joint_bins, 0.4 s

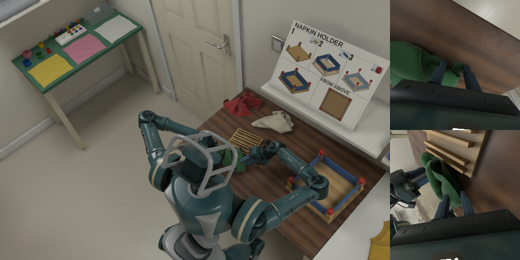R joints 84 28 -102 92 -45 53 11, 395 34 798, -37 67 -64, 32 -56 -77, 27. L joints 92 59 -107 134 -115 75 79, 366 205 775, 24 0 -97, 1 100 0, 42. Torso joints 269. Base. Camera -430 -529 2369, 43 45 -78, 59 -80 -14

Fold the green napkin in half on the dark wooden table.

128 128 128 128 128 128 128 50 128 127 128 127 129 129 128 71 128 128 128 128
